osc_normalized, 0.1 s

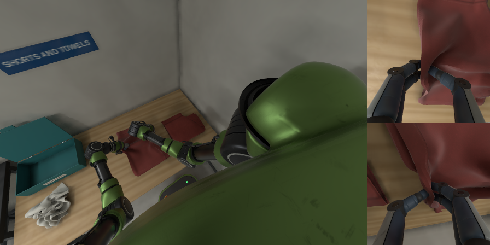R 548 -38 102, 18 13 -98, -1 99 13, 0, tips 0 -5 141, 12 7 144, -12 8 144. L 555 154 102, 17 -6 -98, -6 -100 5, 0, tips 0 6 141, 12 -9 145, -12 -9 144. Base. Head -35 60. Camera 89 -37 959, 41 -29 -87, -57 -82 0

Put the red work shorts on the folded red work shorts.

[-0.001, 0.000, 0.019, -0.002, -0.014, 0.000, 1.00, 0.000, 0.000, 0.000, 0.000, 0.000, 0.000, 0.000, 0.000, 0.000, -0.001, 0.000, 0.016, -0.003, -0.014, 0.000, 1.00, 0.000, 0.000, 0.000, 0.000, 0.000, 0.000, 0.000, 0.000, 0.000, 0.000, 0.000, 0.000, 0.000, 0.000]
